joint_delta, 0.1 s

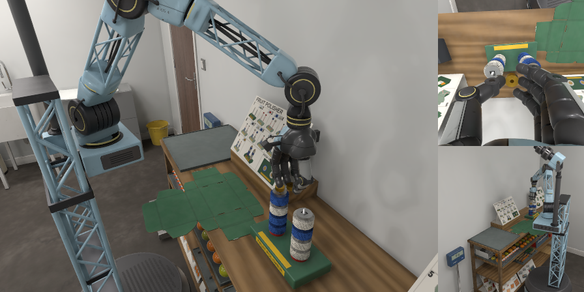R joints 71 37 18 90 -14 56 -122, 435 -620 282, -1 1 -100, 29 96 0, 25, tips 0 -23 176, 30 18 177, 0 25 179, -30 16 177. Torso joints 631. Base. Camera -86 -1053 740, 48 75 -45, 83 -56 -5

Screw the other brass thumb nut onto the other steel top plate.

R516539507439485520456486t500505498i500500500m500490497r500500500 B500500500
